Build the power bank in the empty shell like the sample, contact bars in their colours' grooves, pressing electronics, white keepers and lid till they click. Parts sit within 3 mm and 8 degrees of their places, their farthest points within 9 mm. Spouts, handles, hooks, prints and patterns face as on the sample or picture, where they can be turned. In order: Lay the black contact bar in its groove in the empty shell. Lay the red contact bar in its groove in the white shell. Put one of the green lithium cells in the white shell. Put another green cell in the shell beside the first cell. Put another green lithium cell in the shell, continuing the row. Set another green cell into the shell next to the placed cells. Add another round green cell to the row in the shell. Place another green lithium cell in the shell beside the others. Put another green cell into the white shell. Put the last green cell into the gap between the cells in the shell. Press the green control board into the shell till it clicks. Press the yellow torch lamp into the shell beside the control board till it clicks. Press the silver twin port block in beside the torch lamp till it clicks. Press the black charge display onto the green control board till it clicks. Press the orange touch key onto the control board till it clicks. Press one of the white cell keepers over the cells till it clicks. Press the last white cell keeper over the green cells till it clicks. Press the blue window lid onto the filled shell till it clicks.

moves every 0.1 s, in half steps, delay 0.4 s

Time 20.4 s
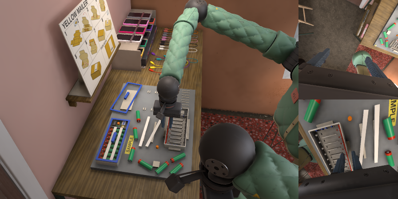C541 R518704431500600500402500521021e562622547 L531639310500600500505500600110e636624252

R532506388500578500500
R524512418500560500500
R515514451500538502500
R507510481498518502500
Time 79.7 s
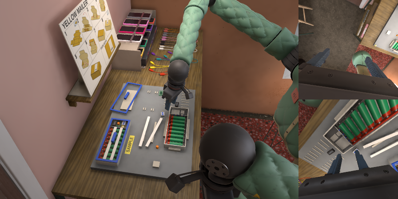C541 R523700461492599511432503426041e578611567 L531639310500600500505500600110e635624252

R490520566491558497500e522526537
R494518541496536499500
R496510517498516500500
R499502504500506500500
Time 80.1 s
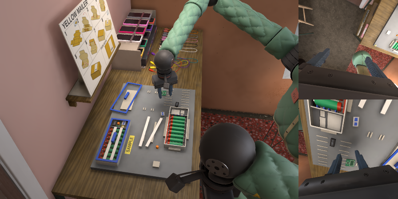C541 R519703482507600506402507482041e585615580 L531639310500600500505500600110e636624252

R502498502
hold
hold
hold
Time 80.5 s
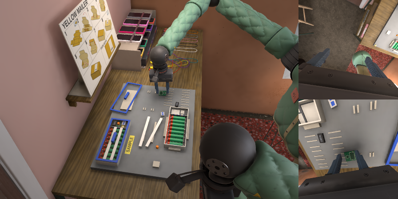C541 R517707492509600499401509512041e590619587 L531639310500600500505500600110e636624252

R502510502501498504500
R502522500501498508500
R502524502
R502518502
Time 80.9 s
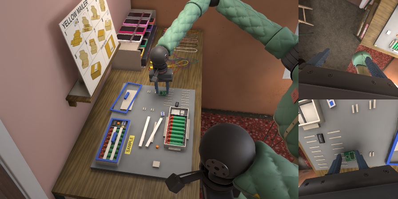C541 R517707492509600499401509513041e590618587 L531639310500600500505500600110e636624252

R506510501
R510502501
R512498500
R512498500
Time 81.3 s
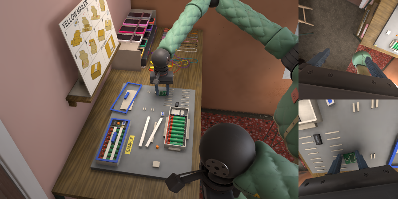C541 R517711492506600500401506512041e590620587 L531639310500600500505500600110e636624252

R510498501
hold
hold
hold
